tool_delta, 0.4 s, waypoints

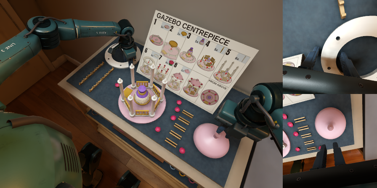R 257 467 153, 0 100 1, 82 0 -57, 17. L -68 624 582, -1 100 0, -44 0 90, 54. Base. Camera 647, 0 85 53, 100 0 0

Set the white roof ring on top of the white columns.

R500500500 L500500501500500500476 B500500500
